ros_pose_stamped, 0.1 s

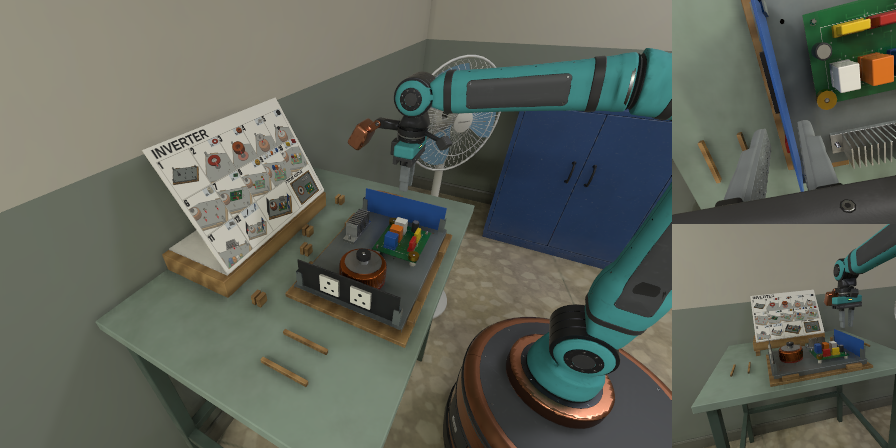R 538 177 967, 0 0 -100, -34 94 0, 26. Base. Camera 77 818 1385, 62 -53 -58, -66 -75 -1
pose: {position: {x: 0.5380, y: 0.1768, z: 0.9666}, orientation: {x: 0.173, y: -0.985, z: 0.001, w: 0.000}}
gripper: {position: 0.0257}
base: {forward: 0.0000, left: 0.0000, turn_left: 0.000}

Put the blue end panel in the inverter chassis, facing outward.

pose: {position: {x: 0.5378, y: 0.1767, z: 1.0098}, orientation: {x: 0.173, y: -0.985, z: 0.001, w: 0.001}}
gripper: {position: 0.0503}
base: {forward: 0.0000, left: 0.0002, turn_left: 0.000}
